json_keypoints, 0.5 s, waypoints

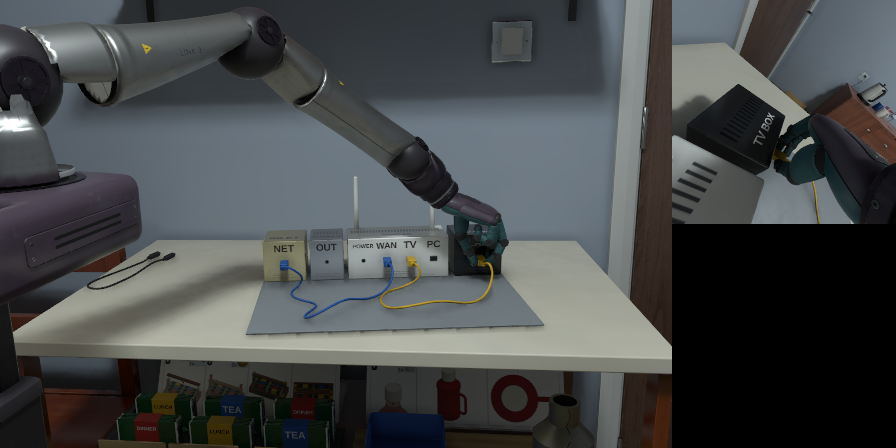R 646 -475 49, 6 -10 -99, 22 -97 11, 9, tips 14 35 124, 24 59 125, 6 60 125, -10 43 56, -22 42 51. Base. Camera -513 -498 386, 94 24 -23, 24 -97 -3
{"arm": {"points": [638.4, -462.9, 168.2, 642.5, -461.2, 47.4, 648.8, -489.3, 50.7], "thumb": [14.4, 35.3, 124.2], "index": [23.6, 59.2, 125.0], "middle": [5.6, 59.5, 124.9], "ring": [-10.4, 42.6, 55.9], "little": [-21.9, 41.6, 51.2]}, "base": [0.0, 0.0, 0.000]}

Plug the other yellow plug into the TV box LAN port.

{"arm": {"points": [642.2, -467.8, 169.0, 646.1, -464.1, 48.7, 650.5, -483.6, 49.9], "thumb": [18.9, 60.9, 113.3], "index": [21.0, 44.4, 119.1], "middle": [5.3, 47.0, 118.7], "ring": [-10.6, 42.9, 55.6], "little": [-21.2, 40.7, 51.9]}, "base": [0.0, 0.0, 0.001]}
